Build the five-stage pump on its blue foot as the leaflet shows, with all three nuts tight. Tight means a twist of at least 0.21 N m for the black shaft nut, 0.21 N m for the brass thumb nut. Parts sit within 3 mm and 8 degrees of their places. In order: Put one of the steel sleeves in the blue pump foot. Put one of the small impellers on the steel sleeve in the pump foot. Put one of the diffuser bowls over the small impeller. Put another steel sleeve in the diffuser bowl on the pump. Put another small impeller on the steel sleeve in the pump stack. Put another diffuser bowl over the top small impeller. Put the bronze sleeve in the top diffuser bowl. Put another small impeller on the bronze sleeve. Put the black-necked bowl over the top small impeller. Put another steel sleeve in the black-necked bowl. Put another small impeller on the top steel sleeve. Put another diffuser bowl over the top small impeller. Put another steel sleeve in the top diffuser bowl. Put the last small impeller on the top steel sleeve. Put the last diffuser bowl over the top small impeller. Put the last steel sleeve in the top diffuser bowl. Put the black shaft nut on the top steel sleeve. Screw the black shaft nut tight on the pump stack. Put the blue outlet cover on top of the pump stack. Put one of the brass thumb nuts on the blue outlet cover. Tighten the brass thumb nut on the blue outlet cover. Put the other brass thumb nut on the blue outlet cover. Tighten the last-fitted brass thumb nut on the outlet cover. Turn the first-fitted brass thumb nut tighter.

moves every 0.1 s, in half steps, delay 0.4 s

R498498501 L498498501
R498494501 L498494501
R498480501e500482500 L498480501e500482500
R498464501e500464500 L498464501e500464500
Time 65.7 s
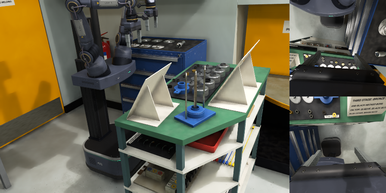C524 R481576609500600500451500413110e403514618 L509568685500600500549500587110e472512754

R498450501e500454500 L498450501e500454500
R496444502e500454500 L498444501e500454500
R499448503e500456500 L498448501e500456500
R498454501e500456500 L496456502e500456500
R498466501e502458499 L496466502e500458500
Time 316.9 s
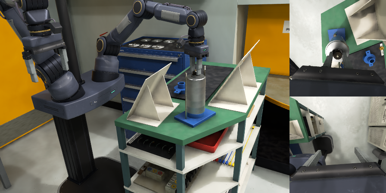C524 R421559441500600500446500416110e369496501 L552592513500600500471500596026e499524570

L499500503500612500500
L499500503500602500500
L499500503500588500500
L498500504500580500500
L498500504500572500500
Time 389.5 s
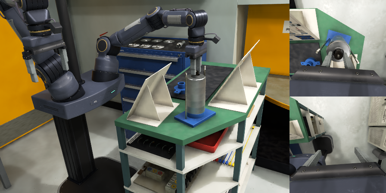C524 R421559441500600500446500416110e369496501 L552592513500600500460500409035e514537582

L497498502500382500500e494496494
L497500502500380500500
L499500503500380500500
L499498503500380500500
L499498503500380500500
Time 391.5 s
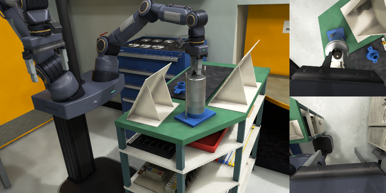C524 R421559441500600500446500416110e369496501 L552592513499600500445499583035e504527575

L498500501500384500500
L498498504500392500465
L499498503500428500500
L499498503500474500500
L499500503500538500500
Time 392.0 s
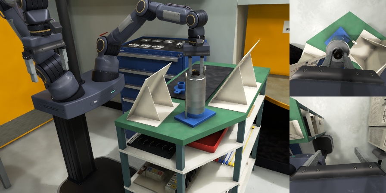C524 R421559441500600500446500416110e369496501 L552592513500600500400500493035e501525573

L499498503499588498500
L499498503500614500500e516512514
L499498503500618500500
L499498503500620500500
L499498503500620500500
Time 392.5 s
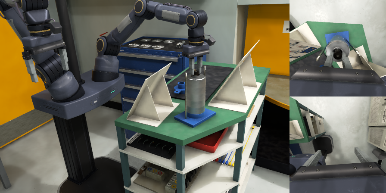C524 R421559441500600500446500416110e369496501 L552592513500600500404500471027e501525572

L499498503498618501500
L499498503500620500500
L498498504500620500500
L498498504500618500500e515514509
L498498504500620500500
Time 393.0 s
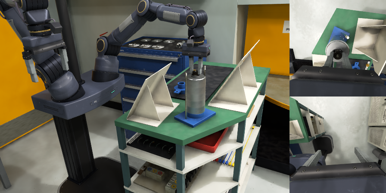C524 R421559441500600500446500416110e369496501 L552592513500600500428500569027e504527575

L498498504500620500500
L499498506501620502500
L499498506501618502500
L499498506500620500500
L499498506500620500500
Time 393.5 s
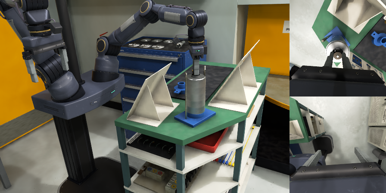C524 R421559441500600500446500416110e369496501 L552592513500600500537500593027e507529578

L499498506500618500500e513514506
L499498506500620500500
L499500506500618500500
L500500504502622499500
L500498504502620499500e512518504
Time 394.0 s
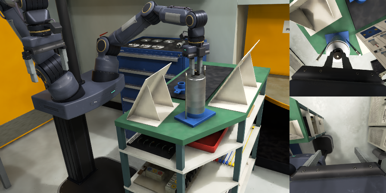C524 R421559441500600500446500416110e369496501 L552592513500600500599500512027e510532579

L500498504500618500500
L500498504500618500500
L500498504500620500500
L500498504500620500500
L500498504500620500500
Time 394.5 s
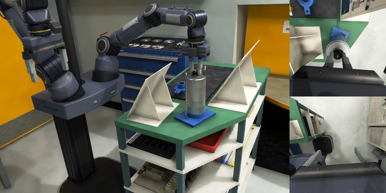C524 R421559441500600500446500416110e369496501 L552592513500600500567500426027e513535581

L500498504500620500500
L500498504500612500500e508516502
L500498504500574500500
L500498504500530500500
hold
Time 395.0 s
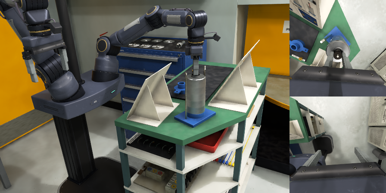C524 R421559441500600500446500416110e369496501 L552592513500600500458500409027e514537582

hold
L499498503500496500510
L499498503500484500508
L499498503500446500500
L499498503500408500500
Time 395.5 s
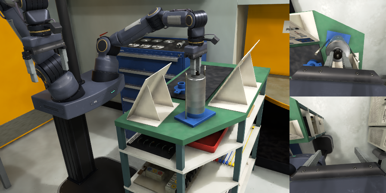C524 R421559441500600500446500416110e369496501 L552592513500600500430500428027e515539582

L498500501500386500500
L498500501499380498500e495492496
L498498501499380498500
L498498504500382500500
L498498504500382500500
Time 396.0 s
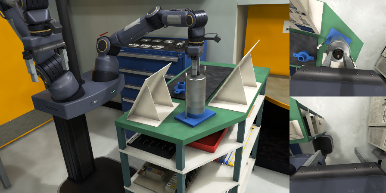C524 R421559441500600500446500416110e369496501 L552592513500600500480500402035e514537582

L499498503500384500500
L498498501500380500500e495496491
L498498501500382500500
L499500503500382500500
L499498503500382500500
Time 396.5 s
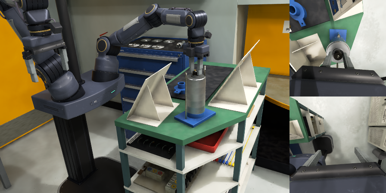C524 R421559441500600500446500416110e369496501 L552592513501600500582500443035e512534581

L498498504500380500500
L497498502500380500500
L499498503500384500500
L498498501499384498500e494496494
L499498503499382498500
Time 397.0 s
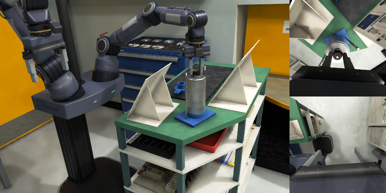C524 R421559441500600500446500416110e369496501 L552592513500600501594500535035e509531579

L498500504500382500500
L498498501498382501500
L498498501498390501465
L499498503500426500500
L499498503500472500500
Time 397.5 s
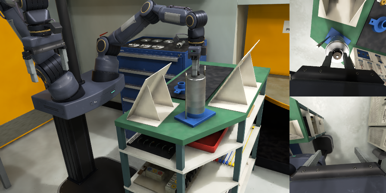C524 R421559441500600500446500416110e369496501 L552592513500600501505499600035e507529577

L498498504500540500500
L498498504500592500500
L498498504500618500500e515514509
L498498504500622500500
L498498504500616500500
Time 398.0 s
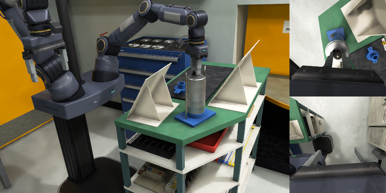C524 R421559441500600500446500416110e369496501 L552592513499600500483500598026e506528576

L499498506500610500500
L499498506500600500500
L499498506500588500500
L499498506500578500500
L499498506500570500500
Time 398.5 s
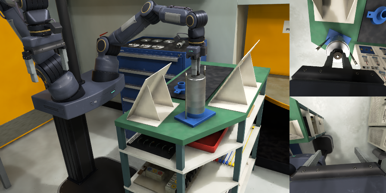C524 R421559441500600500446500416110e369496501 L552592513500600500568500573026e508530578

L499498506500564500500
L499498506500560500500e509512504
L499498506500558500500
L499498506500558500500
L499498506500556500500
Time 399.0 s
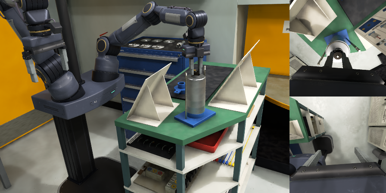C524 R421559441500600500446500416110e369496501 L552592513500600500600500509026e510532579

L500498504500558500500
L500498504500558500500
L500498504500558500500
L500498504500558500500
L500498504502558499500
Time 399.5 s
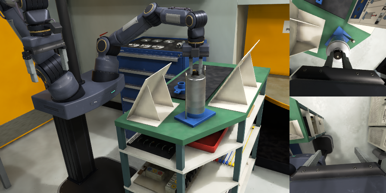C524 R421559441500600500446500416110e369496501 L552592513500600500593500464026e511533580

L500498504500560500500
L499498503500560500500
L498498504500558500500e508510505
L497498502500556500500
L497500502500556500500
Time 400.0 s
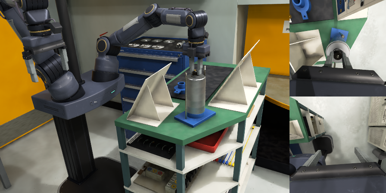C524 R421559441500600500446500416110e369496501 L552592513500600500565500424027e512535581

L498500504500558500500
L498500504500560500500
L498500504500558500500
L498498504500556500500
L498498504500556500500
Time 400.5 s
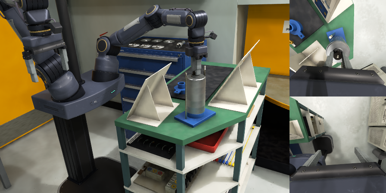C524 R421559441500600500446500416110e369496501 L552592513500600500516500401027e513536581

L498498504500558500500
L498498504500560500500
L500498504500560500500e507514500
L500500504500556500500
L499500503500546500500
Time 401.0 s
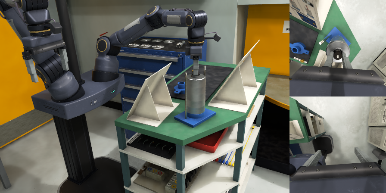C524 R421559441500600500446500416110e369496501 L552592513500600500467500406027e514537582

L499500503500536500500
L500500504500524500500
hold
hold
L500500504500498500510
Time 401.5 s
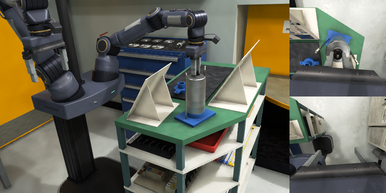C524 R421559441500600500446500416110e369496501 L552592513500600500433500426027e515539582

L500500504500488500508
L500500504500450500500
L500500504500410500500
L499498503500386500500
L498496501500384500500e494492494
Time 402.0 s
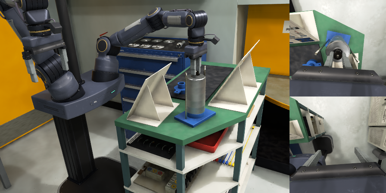C524 R421559441500600500446500416110e369496501 L552592513500600500434500425027e515539582

L498496501500384500500
L498498501500390500465
L498498504502428499500
L498498504502466499500
L499498503500490500500
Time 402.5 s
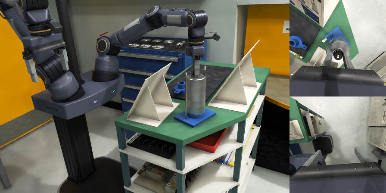C524 R421559441500600500446500416110e369496501 L552592513500600500529500404028e513536582

hold
hold
L499498503500516500500
L499498503500534500500
L498498504500546500500
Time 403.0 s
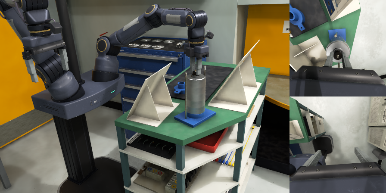C524 R421559441500600500446500416110e369496501 L552592513500600500550500414026e512535581

L497498502500550500500e506512506
L498498504500552500500
L498500504500548500500
L498500504500530500500
hold
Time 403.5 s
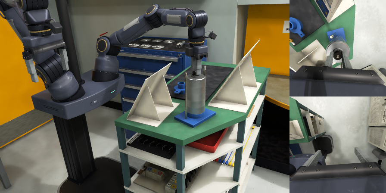C524 R421559441500600500446500416110e369496501 L552592513500600500526500404027e513536581

hold
L498500504500500500510
hold
hold
hold
